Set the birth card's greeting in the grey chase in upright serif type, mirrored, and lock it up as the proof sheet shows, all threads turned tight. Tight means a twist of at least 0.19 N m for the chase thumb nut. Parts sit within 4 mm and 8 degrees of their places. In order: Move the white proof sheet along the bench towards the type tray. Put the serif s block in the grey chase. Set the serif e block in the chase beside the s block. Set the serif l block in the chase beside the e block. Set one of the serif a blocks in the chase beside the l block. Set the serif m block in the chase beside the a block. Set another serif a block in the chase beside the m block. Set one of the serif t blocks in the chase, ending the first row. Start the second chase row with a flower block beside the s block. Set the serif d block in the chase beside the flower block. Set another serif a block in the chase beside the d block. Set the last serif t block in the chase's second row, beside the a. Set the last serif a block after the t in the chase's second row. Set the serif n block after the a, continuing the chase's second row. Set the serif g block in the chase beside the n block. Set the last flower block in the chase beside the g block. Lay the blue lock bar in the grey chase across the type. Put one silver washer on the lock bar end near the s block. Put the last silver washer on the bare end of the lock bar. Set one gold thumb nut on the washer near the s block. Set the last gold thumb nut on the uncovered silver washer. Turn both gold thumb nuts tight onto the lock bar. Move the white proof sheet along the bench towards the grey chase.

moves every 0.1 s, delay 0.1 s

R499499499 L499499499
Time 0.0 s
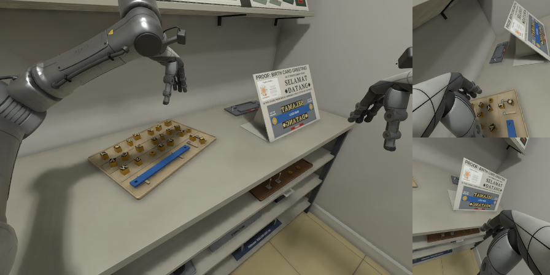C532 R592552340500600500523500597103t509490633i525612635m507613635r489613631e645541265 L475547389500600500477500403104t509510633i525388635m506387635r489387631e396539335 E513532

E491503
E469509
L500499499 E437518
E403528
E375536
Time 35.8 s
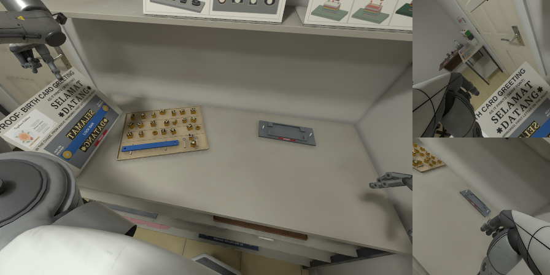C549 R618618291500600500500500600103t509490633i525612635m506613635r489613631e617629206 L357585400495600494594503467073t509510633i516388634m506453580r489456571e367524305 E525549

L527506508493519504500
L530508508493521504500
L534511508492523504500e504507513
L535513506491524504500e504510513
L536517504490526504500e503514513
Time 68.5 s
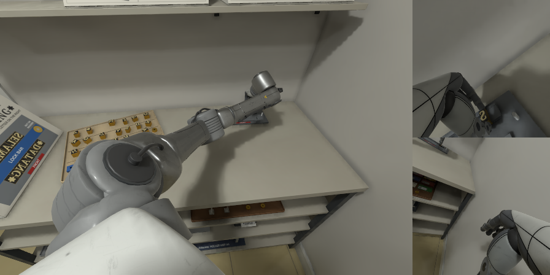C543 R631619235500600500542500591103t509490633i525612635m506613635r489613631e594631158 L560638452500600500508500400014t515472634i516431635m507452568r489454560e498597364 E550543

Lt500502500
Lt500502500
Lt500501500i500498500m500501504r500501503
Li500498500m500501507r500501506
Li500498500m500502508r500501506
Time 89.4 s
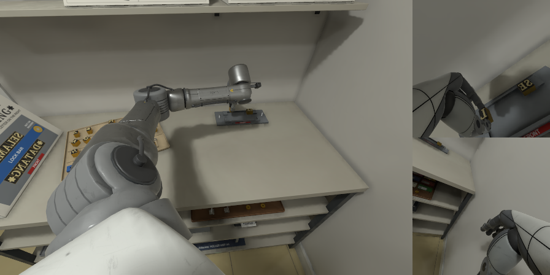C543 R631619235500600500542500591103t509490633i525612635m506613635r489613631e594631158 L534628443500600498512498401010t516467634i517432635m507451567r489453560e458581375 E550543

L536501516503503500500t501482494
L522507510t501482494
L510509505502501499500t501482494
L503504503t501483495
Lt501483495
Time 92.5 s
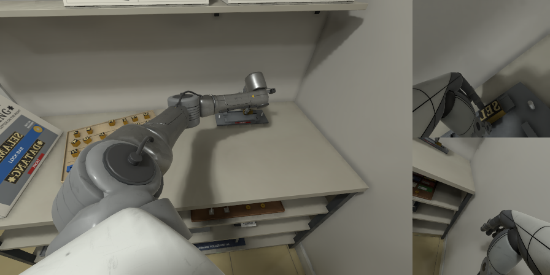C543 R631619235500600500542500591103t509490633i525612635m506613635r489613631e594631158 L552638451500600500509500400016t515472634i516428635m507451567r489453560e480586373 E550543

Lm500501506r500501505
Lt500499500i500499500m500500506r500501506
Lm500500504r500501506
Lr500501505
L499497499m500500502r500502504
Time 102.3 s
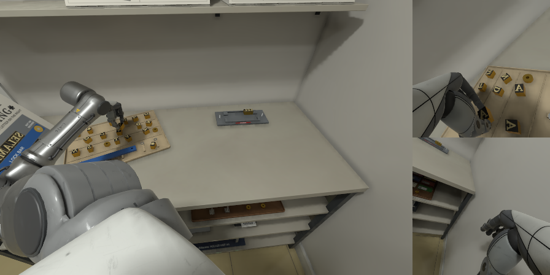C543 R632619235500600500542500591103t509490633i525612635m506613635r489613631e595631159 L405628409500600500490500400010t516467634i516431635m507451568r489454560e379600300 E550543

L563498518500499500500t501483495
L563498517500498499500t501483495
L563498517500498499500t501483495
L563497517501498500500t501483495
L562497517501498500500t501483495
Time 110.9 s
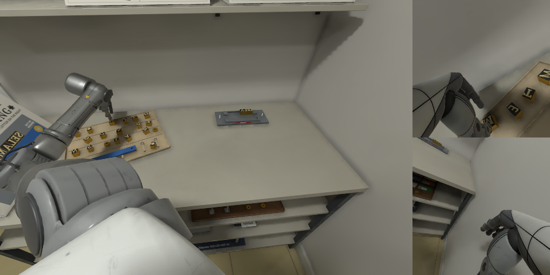C543 R632619235500600500542500591103t509490633i525612635m506613635r489613631e595631159 L380631430500600500526500403018t515473634i516425635m507453580r489457571e385597319 E550543

hold
L500500499500500500500
L500498498
hold
L500502498
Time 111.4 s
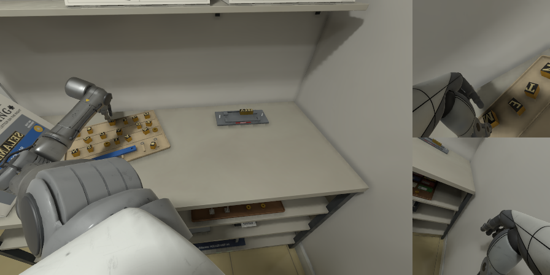C543 R632619235500600500542500591103t509490633i525612635m506613635r489613631e595631159 L379634430500600500526500404018t515473634i516425635m507453580r489457571e385598318 E550543

L500507499
L499510499
L500510499
L500508498
L500505498
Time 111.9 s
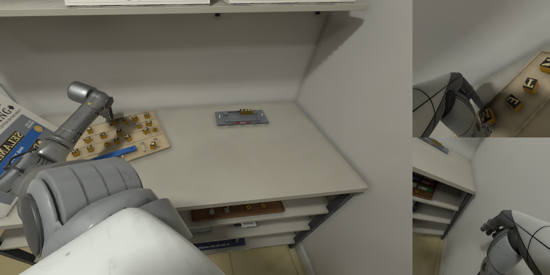C543 R632619235500600500542500591103t509490633i525612635m506613635r489613631e595631159 L379638430500600500526500404018t515473634i516425635m507453580r489457571e386600318 E550543

hold
L500500499
hold
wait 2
Lt501497500i500502500
Lt501496500i500503500
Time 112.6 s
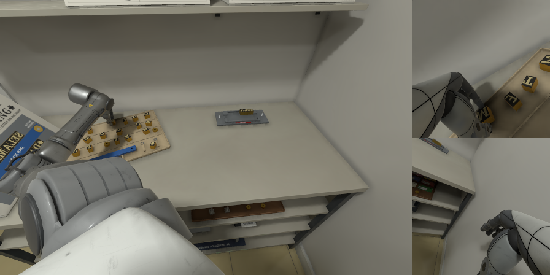C543 R632619235500600500542500591103t509490633i525612635m506613635r489613631e595631159 L379640430500600500526500404017t515473634i516426635m507453580r489457571e386601318 E550543

Lt501496500i500503500
Lt501496500i500504500
Li500504500
Lt500501500i500504500
Lt500497499i500503499
Lt501491497i501509497m500500498r500499498
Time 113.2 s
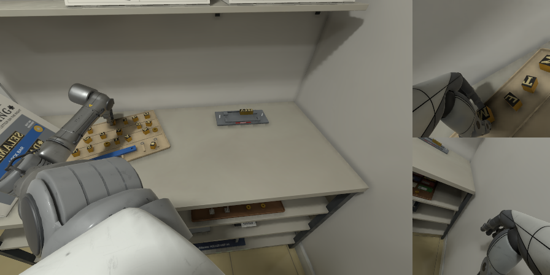C543 R632619235500600500542500591103t509490633i525612635m506613635r489613631e595631159 L379640430500600500526500404011t515469634i516429636m507453580r489457571e386601318 E550543

Lt501483495i502514495m500500496r500500497
Lt501483495r500500497
L500492499500501500500t501484496i502514496m500500497r500500497
L501481498t501484496m500500497r500500497e494489500
L511476496500509500500t501485496m500500497r500500497
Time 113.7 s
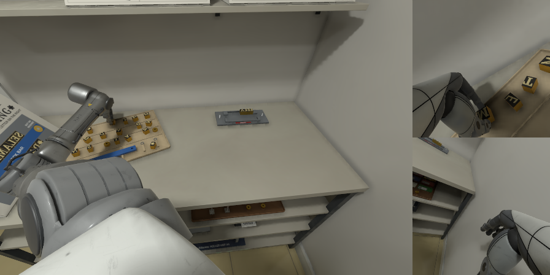C543 R632619235500600500542500591103t509490633i525612635m506613635r489613631e595631159 L379638430500600500526500403009t516467634i516431635m507453576r489456567e386601318 E550543

L527478493500524500500t501485496m500500497r500499497
L541485490500536500500t501485495m500500497r500499497
L549493488500543500500t501485495m500500497r500499497
L553498488500547499500t501485495m500500497
L554499488500548499500t501486496m500500497r500499498
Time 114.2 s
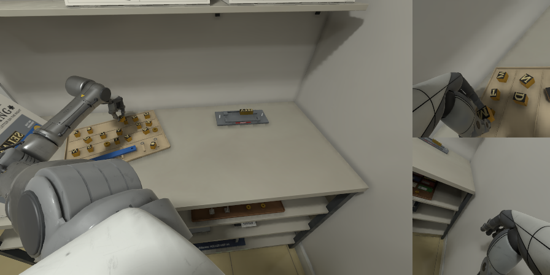C543 R632619235500600500542500591103t509490633i525612635m506613635r489613631e595631159 L397631426499600500471500404009t516467634i516430635m507453571r489455562e381593316 E550543

L554499487500548499500t501486496i503515495m500499498
L554498487500548498500t501486496r500498499
L555498487499548498500t500486496m500499499
L555498488499548499500t501485496
L555499488499548499500t501485496
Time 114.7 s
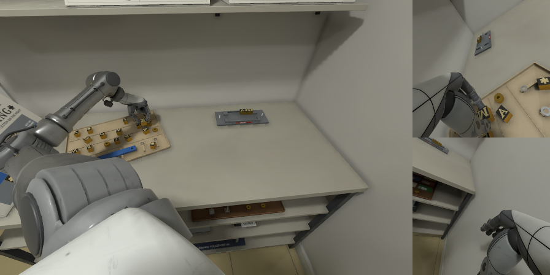C543 R632619235500600500542500591103t509490633i525612635m506613635r489613631e595631159 L426631419499600501408500460009t516467634i517431635m507452568r489453560e384589325 E550543

L555499487499548499500t501485496
L554498487500547499500t501485495
L554498487500547500500t501485495
L548504489499542500500t501485495
L537513492499532499500t501485496
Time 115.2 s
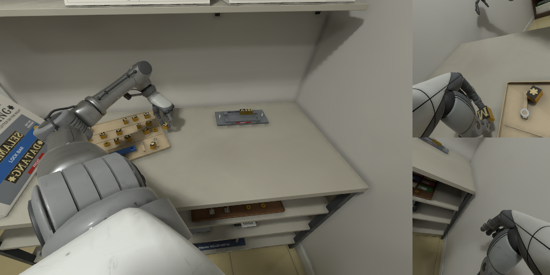C543 R632619235500600500542500591103t509490633i525612635m506613635r489613631e595631158 L454632413499600501410499544009t516467634i517431635m507452568r489453560e399586345 E550543

L523519494499520499500t501485496
L509518496500509500500t501485496
L502512498t501485496
Lt501485496
Lt501485495
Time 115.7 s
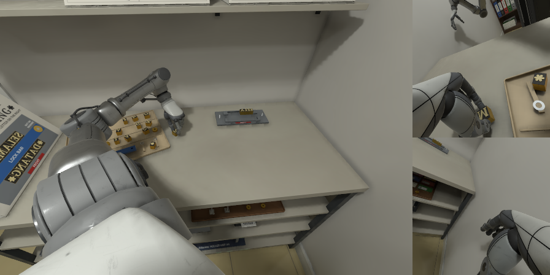C543 R632619235500600500542500591103t509490633i525612635m506613635r489613631e595631158 L462641411500600500424500565010t516467634i517431635m507452568r489453560e409590353 E550543

Lt501485495
Lt501484495i501514496
L500499499t501492498i501507498
Lt500500501i501500500
Lt500501500i501500500
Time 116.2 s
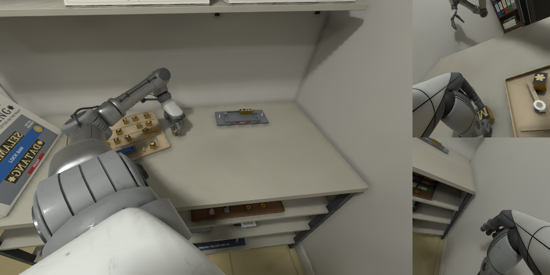C543 R632619235500600500542500591103t509490633i525612635m506613635r489613631e595631158 L462641412500600500424500565010t516467634i517430635m507452568r489453560e409590353 E550543

Lt500501500i500499500
hold
Lt500501500i500499500
Lt500502500i500498500
hold
Lt500502500m500501502r500501502
Lt500502500m500501506r500502505
Lt500502500i499499500m500502508r500501506
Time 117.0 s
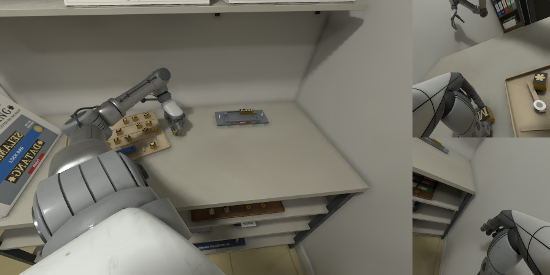C543 R632619235500600500542500591103t509490633i525612635m506613635r489613631e595631158 L462641412500600500424500565015t515471634i517427635m507452569r489454561e409590353 E550543

Lm499501508r500501506
Lm499500506r500501505
Lm500500502r500502504
L500494498500498500500m500500502r500501503
L500487498500493500500m500499502
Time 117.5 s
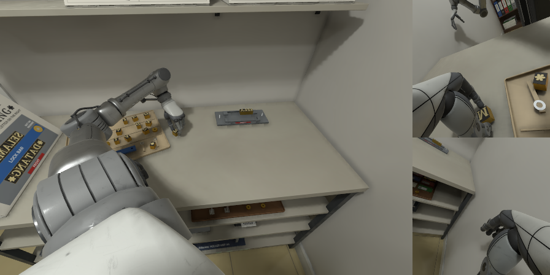C543 R632619235500600500542500591103t509490633i525612635m506613635r489613631e595631158 L462641411500600500424500564017t515473634i517426635m507454578r489456570e409590353 E550543

L499484499500483500500m500499502
L499487499500471499500
L499491498500462499500
L499494498500457500500
L500495499501455500500
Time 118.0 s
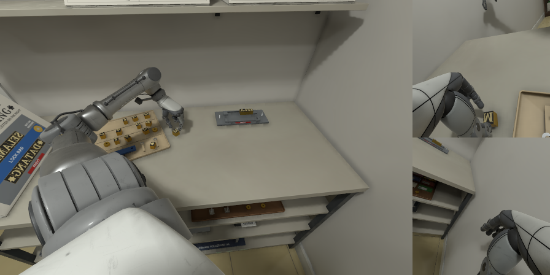C543 R632619235500600500542500591103t509490633i525612635m506613635r489613631e595631158 L462635411500600500403500523017t515473634i516426635m507453580r489456571e401589346 E550543

L500496499501454499500
L500497498501454499500
L500498498501454499500e488515473
L500499498501454499500
L500499498501455500500e505529483
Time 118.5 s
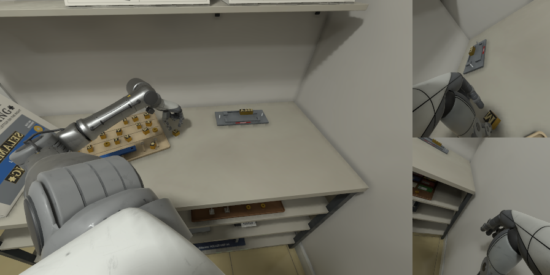C543 R632619235500600500542500591103t509490633i525612635m506613635r489613631e595631159 L462634412500600499418500443017t515473634i516426635m507453580r489456571e390594330 E550543

L501500499501455500500
L501500499501454500500
L501499499501454501500
L501499499501454501500
L501500499500454501500
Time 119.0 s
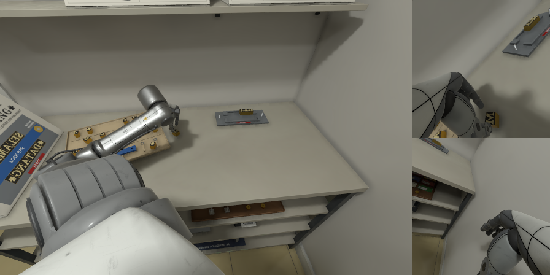C543 R632619235500600500542500591103t509490633i525612635m506613635r489613631e595631159 L462634412501600500488500401017t515473634i516426635m507453580r489456571e397609326 E550543

L501500499500454501500
L501500499500458501500
L501500499500465501500
L501500499499470501500e511484526
L501501499499475501500e482449534
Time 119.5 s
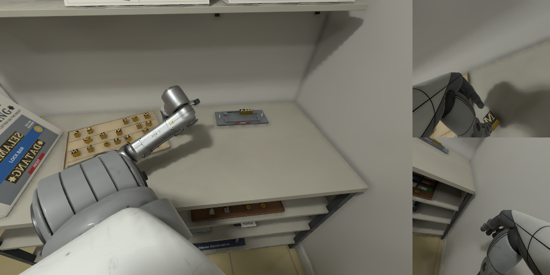C543 R632619235500600500542500591103t509490633i525612635m506613635r489613631e594631159 L462634411502600501558500418017t515473634i516426635m507453580r489456571e415621335 E550543

L498501499499480502500e476439533
L497501498499488501500e488461520
L499499499
hold
hold
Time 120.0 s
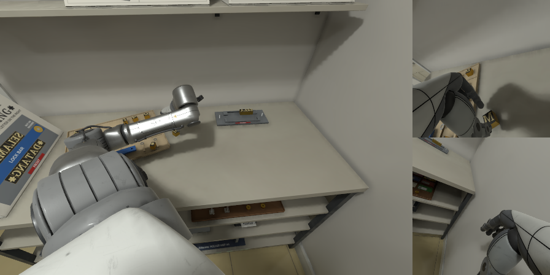C543 R632619235500600500542500591103t509490633i525612635m506613635r489613631e594631158 L462635412500600501576500435017t515473634i516426635m507453580r489456571e409601346 E550543

hold
hold
hold
L499499498
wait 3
L500505499500501500500e498496501
L500510499e496493501
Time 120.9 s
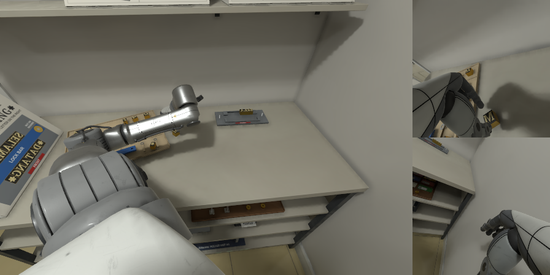C543 R632619235500600500542500591103t509490633i525612635m506613635r489613631e594631158 L462635411500600500576500435017t515473634i516426635m507453580r489456571e409601346 E550543

L500511499500501500500e496493501
L500509499e497493502
L500506499e497493502
L500503499e498492503
hold
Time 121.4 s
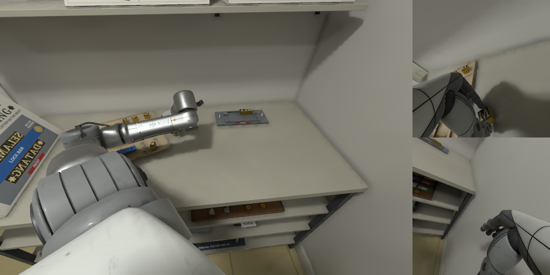C543 R632619235500600500542500591103t509490633i525612635m506613635r489613631e594631158 L462641411500600500575500434017t515473634i516426635m507453580r489456571e406598347 E550543

hold
hold
Lt501497500i500502500
L499499499t501496500i500504500
Lt501496500
Lt501496500i500504500
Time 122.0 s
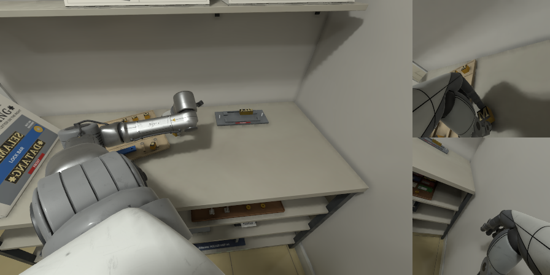C543 R632619235500600500542500591103t509490633i525612635m506613635r489613631e594631158 L462641411500600500575500434013t515470634i517428635m507453580r489456571e406596347 E550543

Lt500501500i500504500
Li500504500
L500499499t500495499i500505499
Lt501486497i501509497m500500497r500500497
Lt502481495i502514495
Lt501483495m500500496r500500497
L500493499t502483495i503516495m500500497r500500497e499493503
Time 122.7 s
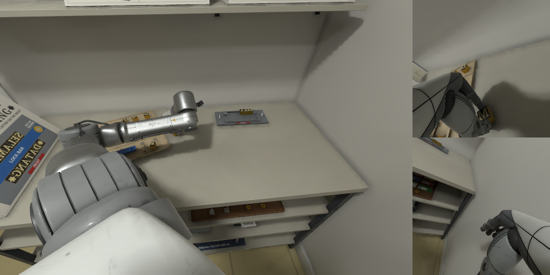C543 R632619235500600500542500591103t509490633i525612635m506613635r489613631e594631158 L462641411500600500575500434010t516468634i516431635m507453578r489456569e406596347 E550543

L500483499t501483495m500500497r500500497e496479508
L504474504500502500500t501483495m500500497r500500497e498466515
L512470514500504500500t501483495m500500497r500499497e506460522
L521475524500506500500t501483495m500500497r500499497e515461526
L529486534500507500500t501483495m500500497r500499497e526479526
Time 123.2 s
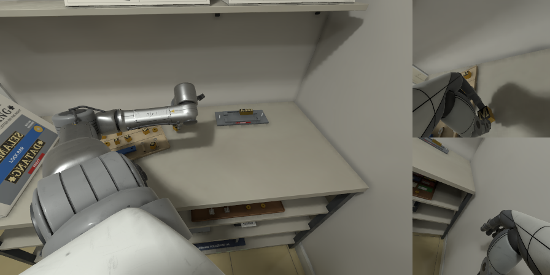C543 R632619235500600500542500591103t509490633i525612635m506613635r489613631e595631159 L465633414500600500573500432009t516467634i517431635m507452573r489456564e406584353 E550543

L533494538500508500500t501483495m500500497e533498523
L534496540500509499500t502483495m500500497r500499498
L534497539501510499500t502483495m500499498
L535497538501510499500t502483495r500498499
L537497537502510499500t502483495m500499499
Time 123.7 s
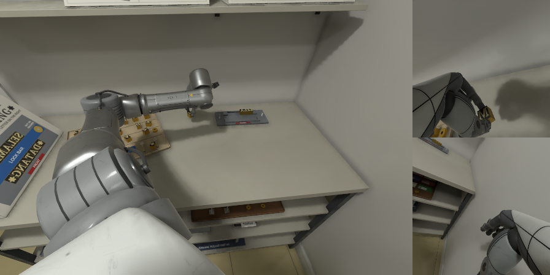C543 R632619235500600500542500591103t509490633i525612635m506613635r489613631e594631158 L481629434500600499562499422009t516467634i517431635m507452568r489454561e423581364 E550543

L540497535502511499500t502483495
L543497531502512500500t502483495
L546497526501513500500t502483495
L549497519502514499500t502483495
L552497510502515499500t502483495
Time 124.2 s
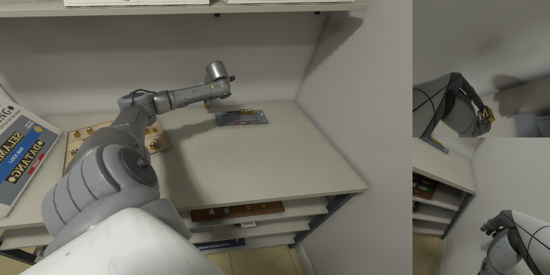C543 R632619235500600500542500591103t509490633i525612635m506613635r489613631e594631158 L502628452499600499545499411010t516467634i517431635m507451568r489453560e445584372 E550543

L553497500502516499500t502483495
L553497491501516500500t502483495
L550498486501515500500t502483495
L547499485501514499500t502483495
L536503488501511499500t502483495
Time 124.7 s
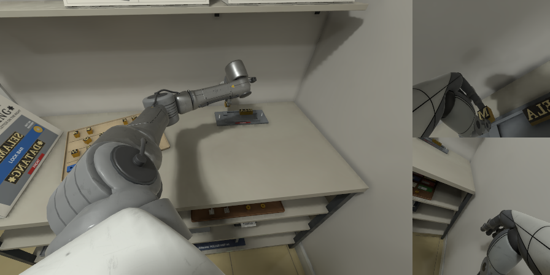C543 R631619235500600500542500591103t509490633i525612635m506613635r489613631e594631158 L529628452499600500519500402010t516467634i517431635m507451568r489453560e463586374 E550543

L522509492500507499500t502483495
L511510495t502483495
Lt502483495
Lt502483495
Lt502483495
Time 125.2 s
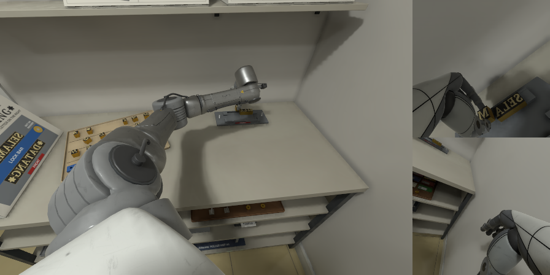C543 R631619235500600500542500591103t509490633i525612635m506613635r489613631e594631158 L541631449500600500508500400010t516467634i517431635m507451568r489453560e468589373 E550543

Lt502483495
L500502499t502483495
L499508500501498500500t502483495
L499512500t502483495
L499512499500499500500t502483495
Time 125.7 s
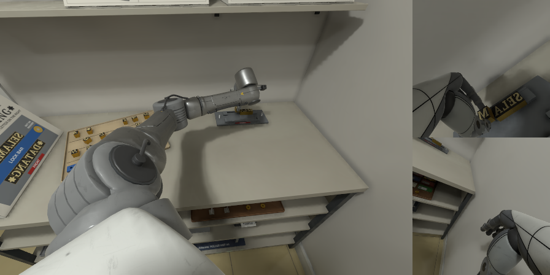C543 R631619235500600500542500591103t509490633i525612635m506613635r489613631e594631158 L540634449500600500510500400010t516467634i517431635m507451568r489453560e469590372 E550543

L501509499
L502505500
L502502501
hold
L500499500
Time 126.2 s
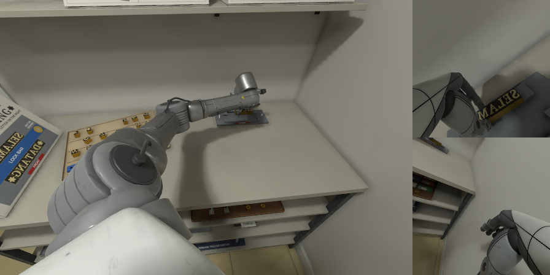C543 R631619235500600500542500591103t509490633i525612635m506613635r489613631e594631158 L541638450500600500510500401010t516468634i517432635m507451568r489453560e470592372 E550543

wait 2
L500499500t501487497i501511497
Lt500496499i500504499
Lt500501500i500499500
hold
Li500499500
Lt500500499i500499500
Lt500502500i501497500
Lt499503500i500497500
Li500498500
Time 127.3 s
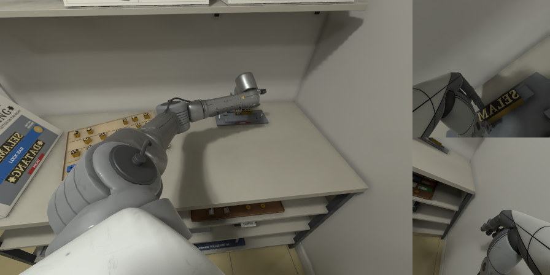C543 R631619235500600500542500591103t509490633i525612635m506613635r489613631e594631158 L541638450500600500510500401014t515471634i517429635m507451568r489453560e471592372 E550543

Lm500501504r500501503
Li500499500m500502507r500503507
Li499499500m500502508r500503507
Li499498500m499501507r500502507
Lm499500505
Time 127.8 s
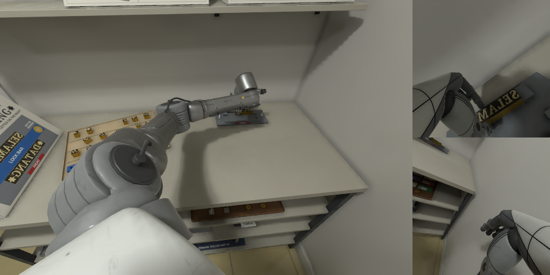C543 R631619235500600500542500591103t509490633i525612635m506613635r489613631e594631158 L541638450500600500510500401017t515473634i517427635m507453574r489456566e471592372 E550543

L499497499r500500503
L498487498m500499502
L495477496500501500500m500499502e494489505
L482476488500504500500i500501500e473490504
L466481479500507500500m500500501e452492501
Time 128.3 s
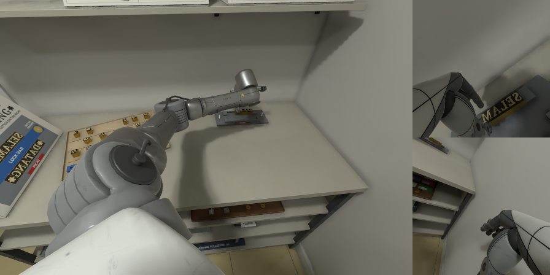C543 R631619235500600500542500591103t509490633i525612635m506613635r489613631e594631158 L540633449500600500510500400018t515473634i516425635m507453579r489456571e469590372 E550543

L451490472500510500500e435492496
L443496468499512500500e425488489
L440500465499512500500e423481484
L440499465499512500500
L438500466498513500500
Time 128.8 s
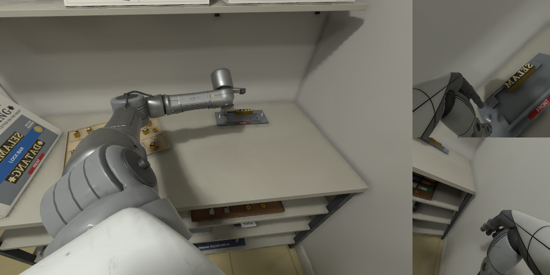C543 R631619235500600500542500591103t509490633i525612635m506613635r489613631e594631158 L516629436500600502492502400018t515473634i516425635m507453580r489456571e434583369 E550543

L439499470498513500500
L448499476499511500500e453442476
L458499482499509501500e469442480
L463500485499508501500e477453481
L462500485499509500500e474482475
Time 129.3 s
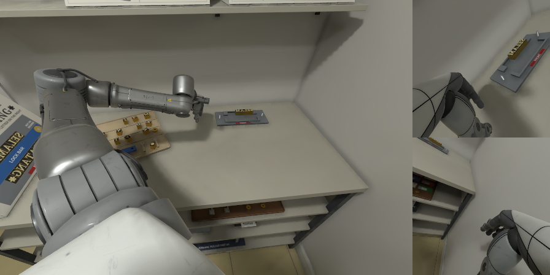C543 R632619235500600500542500591103t509490633i525612635m506613635r489613631e595631159 L488629422500600501471501404018t515474634i516425635m507453580r489456571e404557356 E550543

Re500499500 L457499486499510500500e464511466
Re500501500 L449499487499510500500e461524460
L442500489499511500500
L436499491500513501500e467510456
L433498493500514501500e471520455
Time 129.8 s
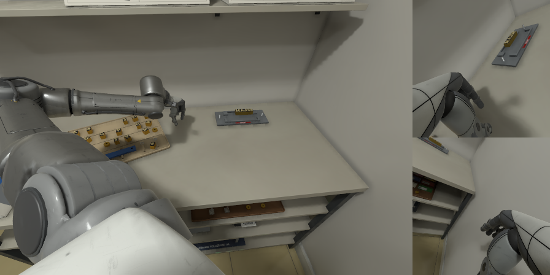C543 R632619235500600500542500591103t509490633i525612635m506613635r489613631e595631159 L464629416501600500454500411018t515474634i516425635m507453580r489456571e386558337 E550543

L432499495500514501500e477533456
L437501495500512500500e486536465
L446504495499511500500e493534474
L464511496499508501500
L482517498499504501500
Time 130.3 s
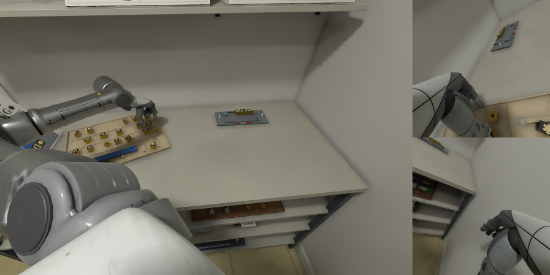C543 R632619235500600500542500591103t509490633i525612635m506613635r489613631e595631159 L431629413501600501435501424018t515474634i516425635m507453580r489456571e375573316 E550543

L493513498
L497505498
hold
hold
L501504499501501500500
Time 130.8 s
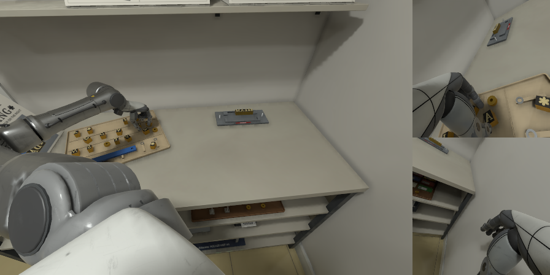C543 R632619235500600500542500591103t509490633i525612635m506613635r489613631e595631159 L426634413500600500432500427018t515474634i516425635m507453580r489456571e375576315 E550543

L502509500
L501511500
L500510499
L500507498
L500502499500500500500
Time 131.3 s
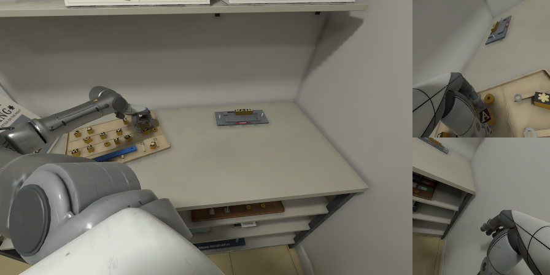C543 R632619235500600500542500591103t509490633i525612635m506613635r489613631e595631159 L426639413500600501431501427018t515474634i516425635m507453580r489456571e376579315 E550543

hold
L500499499
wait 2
Lt501498500i500501500
Lt501495500i500505500
Lt501495500
Lt501495500i500505500
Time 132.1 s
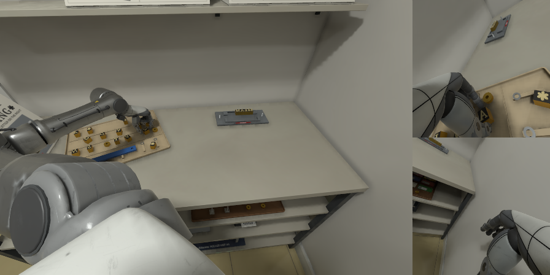C543 R632619235500600500542500591103t509490633i525612635m506613635r489613631e595631159 L426640413500600500431500427016t515472634i516426635m507453580r489456571e376579315 E550543

Lt500501500i500505500
Lt500500499i500501500
Lt501493498i501506498m500500499r500500499
Lt501485496i501511496m500500497r500500497
L500497499t502482495i502516495m500500496
L500488499t501483495r500500497
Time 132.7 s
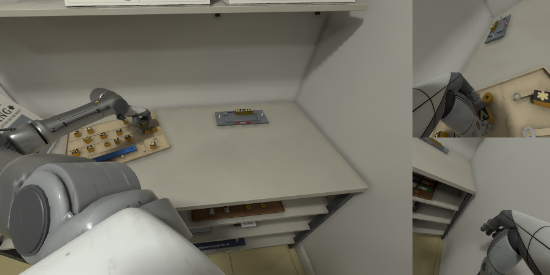C543 R632619235500600500542500591103t509490633i525612635m506613635r489613631e595631159 L426640413500600500431500427010t515468634i517431635m507453579r489456570e376579315 E550543

L502477499t501484495m500500497r500500497
L513471503500497500500t501484495m500500497r500500497
L528472508500494500500t501484495m500500497r500500497
L544482514500491500500t501484496m500500497r500499497
L555492517500488500500t501484496m500500497r500499497
